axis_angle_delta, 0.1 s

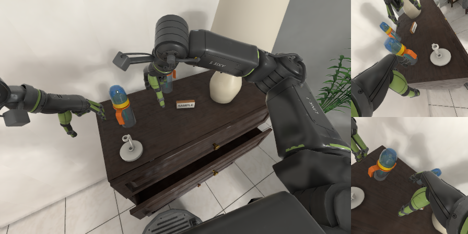R 472 -69 174, 0 -1 -100, 98 19 0, 96, tips 15 -9 124, 23 103 125, 6 102 125, -10 40 66, -21 40 59. L 454 170 116, 1 0 -100, -51 86 0, 81, tips 15 1 124, 24 -94 126, 7 -95 125, -10 -40 66, -22 -39 60. Base. Camera 99 -23 456, 65 -21 -73, -30 -95 0

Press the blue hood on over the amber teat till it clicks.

right position: 0.0 0.0 0.0; rotation: -0.52 0.85 -0.05 0.1; thumb: 0.0 0.0 0.0; index: 0.0 0.0 0.0; middle: 0.0 0.0 0.0; ring: 0.0 0.0 0.0; little: 0.0 0.0 -0.1
left position: 0.3 1.3 0.2; gripper: 8.8; thumb: 0.0 0.4 0.0; index: 0.0 -0.5 0.0; middle: 0.0 -0.5 0.0; ring: 0.0 0.0 0.0; little: 0.0 0.0 0.0
base: 0.0 0.0 0.0
